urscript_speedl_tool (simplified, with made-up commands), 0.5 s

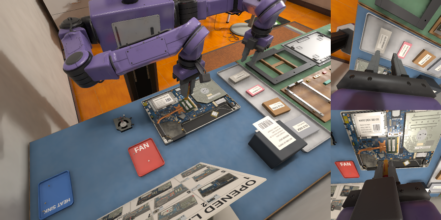R 59 449 441, -1 100 0, 82 1 57, 16. L 345 468 635, 0 100 0, 64 0 -77, 34. Base. Camera 1390, -3 78 62, 100 4 0

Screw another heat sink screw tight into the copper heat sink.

right: speedl(in_tool([0.001, 0.003, 0.010, 0.00, -0.01, -1.98]), a=5)
right: rq_move(254)
left: speedl(in_tool([0.000, 0.000, 0.000, 0.00, 0.00, 0.00]), a=5)
left: rq_move(162)
set_base([0.000, 0.000, 0.000])
